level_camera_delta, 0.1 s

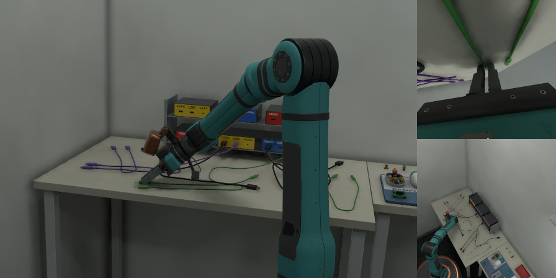R -174 549 1596, -77 64 -5, 6 0 -100, 8. Camera 565, 1 25 97, 100 -4 0

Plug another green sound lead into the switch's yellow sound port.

R505474504500509500492
